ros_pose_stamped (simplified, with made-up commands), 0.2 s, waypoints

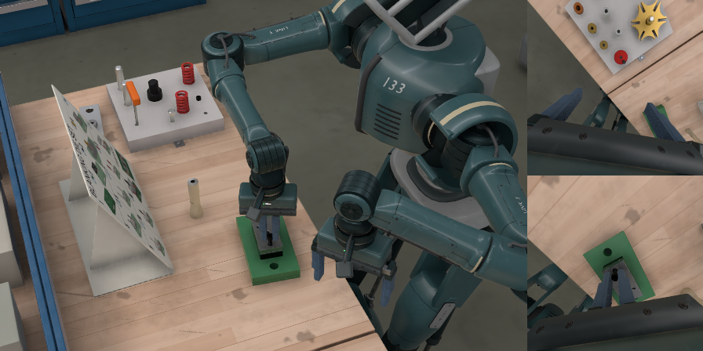R 373 54 86, 0 1 -100, 91 -41 -1, 12. L 338 360 244, -1 -2 -100, 66 -75 1, 110. Base. Camera 769 1204 1343, -24 -70 -67, -94 34 -3
right_pose: {position: {x: 0.3735, y: 0.0537, z: 0.0862}, orientation: {x: -0.841, y: -0.541, z: -0.001, w: 0.005}}
right_gripper: {position: 0.0120}
left_pose: {position: {x: 0.3377, y: 0.3602, z: 0.2439}, orientation: {x: 0.936, y: 0.351, z: -0.006, w: 0.007}}
left_gripper: {position: 0.1100}
base: {forward: 0.0000, left: 0.0000, turn_left: 0.000}

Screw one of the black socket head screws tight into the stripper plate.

right_pose: {position: {x: 0.3735, y: 0.0537, z: 0.0802}, orientation: {x: -0.841, y: -0.541, z: -0.001, w: 0.005}}
right_gripper: {position: 0.0082}
left_pose: {position: {x: 0.3377, y: 0.3602, z: 0.2442}, orientation: {x: 0.937, y: 0.349, z: -0.005, w: 0.008}}
base: {forward: -0.0005, left: -0.0004, turn_left: 0.000}
